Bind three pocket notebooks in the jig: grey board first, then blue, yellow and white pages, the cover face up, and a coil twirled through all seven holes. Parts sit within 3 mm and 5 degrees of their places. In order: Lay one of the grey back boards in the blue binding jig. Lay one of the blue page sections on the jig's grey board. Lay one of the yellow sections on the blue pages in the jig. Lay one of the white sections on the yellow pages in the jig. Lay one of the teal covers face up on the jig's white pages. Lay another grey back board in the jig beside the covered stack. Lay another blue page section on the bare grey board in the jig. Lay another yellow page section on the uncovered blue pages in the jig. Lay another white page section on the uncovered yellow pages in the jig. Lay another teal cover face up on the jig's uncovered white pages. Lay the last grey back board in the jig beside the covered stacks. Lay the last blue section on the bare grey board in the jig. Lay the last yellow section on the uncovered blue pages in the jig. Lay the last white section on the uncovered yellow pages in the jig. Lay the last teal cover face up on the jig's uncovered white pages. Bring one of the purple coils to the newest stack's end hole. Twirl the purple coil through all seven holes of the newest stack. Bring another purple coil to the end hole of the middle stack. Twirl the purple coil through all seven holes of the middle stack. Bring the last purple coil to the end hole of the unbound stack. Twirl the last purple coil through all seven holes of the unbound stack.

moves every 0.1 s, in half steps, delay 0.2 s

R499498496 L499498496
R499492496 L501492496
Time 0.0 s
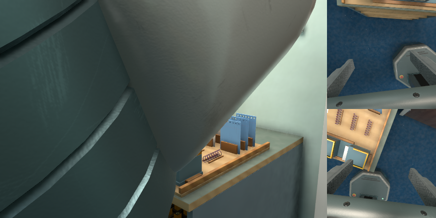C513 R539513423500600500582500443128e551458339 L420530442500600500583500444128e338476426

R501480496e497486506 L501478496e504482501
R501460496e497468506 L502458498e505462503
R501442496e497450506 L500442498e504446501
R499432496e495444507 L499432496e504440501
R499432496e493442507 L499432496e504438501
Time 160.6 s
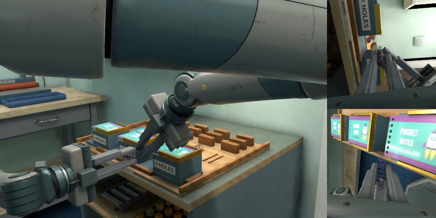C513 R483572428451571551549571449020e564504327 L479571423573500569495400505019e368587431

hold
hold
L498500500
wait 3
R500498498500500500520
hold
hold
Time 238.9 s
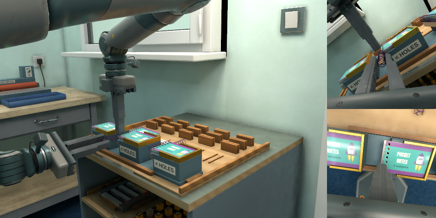C513 R465568465501600500569500427000e512472400 L455572455573500568553563443019e345583467

L500498500611500604500
L502498500611500604500e542476539
L502498500611500604500
L502498500611500604500e547474536
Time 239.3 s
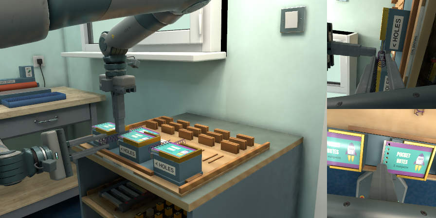C513 R465568465501600500569500427000e512472400 L455572456573500568503600496019e351580473

L502498500611500604500
L502498500611500604500e549472536
L500498500611500604500
L500496500611500604500e553470533
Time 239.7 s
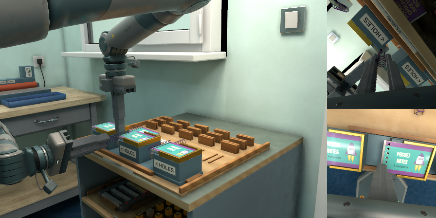C513 R465568465501600500569500427000e512472400 L456572456573501569451571551019e358576478

L500498498611500604500
L502496498611500602500e559464532
L502498498611500602500
L502498500611500604500e563460530
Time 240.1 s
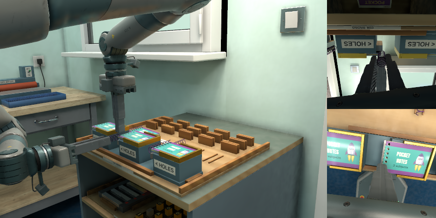C513 R465568465501600500569500427000e512472400 L456572456572500569431495572019e366571483

R500500498 L502498500611500604500
R500502498 L502498500607500600500e543472518
R500506498 L502498500588500583500e515488508
R499508496 L500498500563500560500e494502499
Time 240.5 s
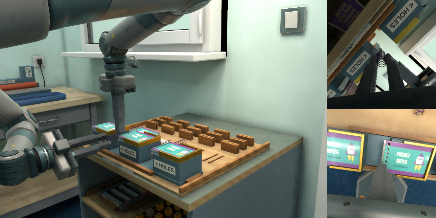C513 R465569465501600500569500427000e512472400 L456572456572500569456423546019e375565487

R499506496 L500498498537500535500
hold
hold
R500500498
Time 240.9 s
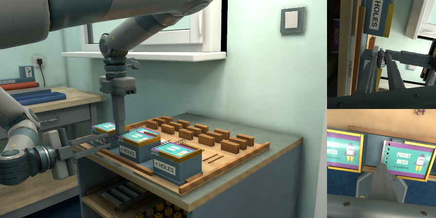C513 R465570465501600500569500427000e512473400 L456572456572500569480404521019e375566487

hold
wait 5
L500496498500500500510
hold
hold
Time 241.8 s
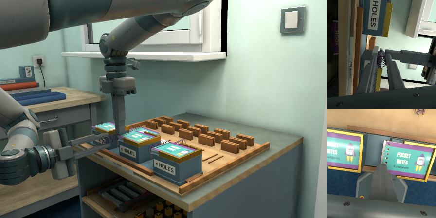C513 R465570465500600500569500427000e512473400 L456572456572500569480404521019e375566487

L500498498
hold
hold
L499498496483500482500
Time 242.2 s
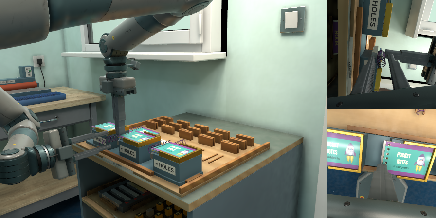C513 R465570465500600500569500427000e512473400 L456572457572500569480404521029e375566487

L499498496449500451500
L500498498416500421500
L500498498396500403500e444534473
L500498498389500396500
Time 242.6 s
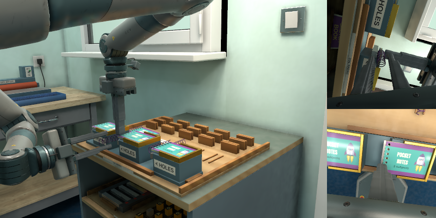C513 R465570465500600500569500427000e512473400 L456572456572500569462417540029e371568485

L500498498388500394500e450530473
L500500498386498393500
L500500498386498393500e453528470
L499498496386500393500
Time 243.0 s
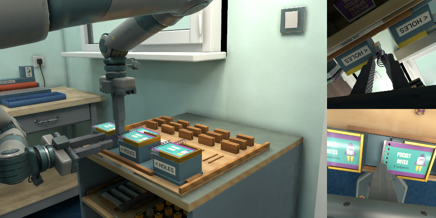C513 R465570465500600500569500427000e512473400 L456572456572500569431486571029e362574480

L499498496386500393500e457524470
L498498498386500393500
L500498498386498393500e461522469
L500498498386498393500
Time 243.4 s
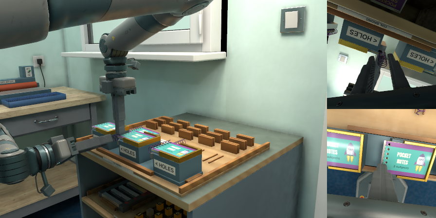C513 R465570465500600500569500427000e512473400 L456572456572501569448566554029e355578475

L500498498386498393500e465520466
L500500498386500393500
L500498498386500393500e465518468
L500498498386500393500
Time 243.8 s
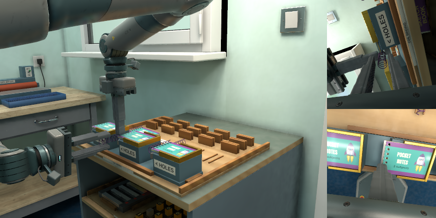C513 R465570465500600500569500427000e512473400 L456572456572501569501600498029e348582469

L499498496386500393500e469516466
L499498496386500393500
L499498496386500393500e471514464
L498498498384500393500
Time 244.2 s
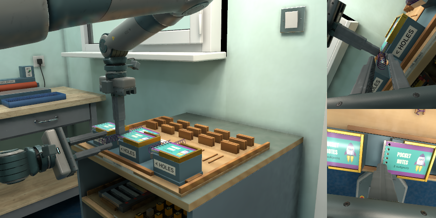C513 R465570465500600500569500427000e512473400 L457572456573500569553563444029e343585463

L498498498384500393500e475514463
L500498498384500393500
L500498498386500393500e478514461
L500500498386500395500
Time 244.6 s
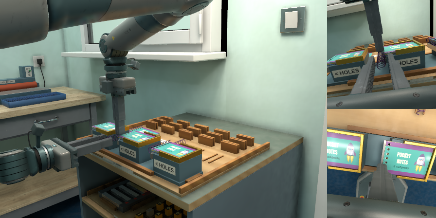C513 R465570465500600500569500427000e512473400 L456572456573500568567481428029e338588456

L500500498386500395500e478512459
L500498498386500393500e480510456
L500498498386500393500
L498498498405500410500e482508460
